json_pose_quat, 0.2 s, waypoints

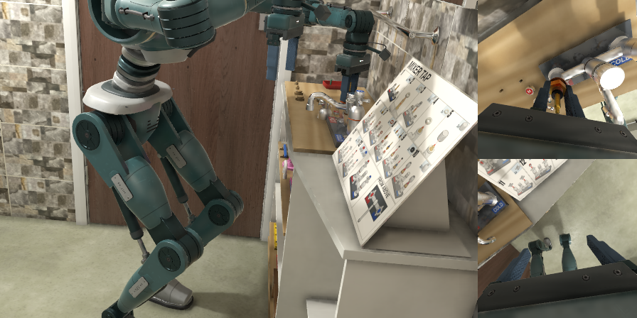R 397 -125 968, 0 0 -100, 0 -100 0, 110. L 483 234 842, 0 0 -100, -31 -95 0, 27. Base. Camera 751 -1168 1204, -36 85 -38, 91 41 7
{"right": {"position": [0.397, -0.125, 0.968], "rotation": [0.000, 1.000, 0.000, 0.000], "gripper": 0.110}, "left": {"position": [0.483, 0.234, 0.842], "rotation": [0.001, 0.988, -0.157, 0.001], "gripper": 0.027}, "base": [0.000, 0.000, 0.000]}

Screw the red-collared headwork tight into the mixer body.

{"right": {"position": [0.397, -0.125, 0.969]}, "left": {"position": [0.482, 0.234, 0.842], "rotation": [0.001, 0.922, -0.387, 0.001], "gripper": 0.016}}
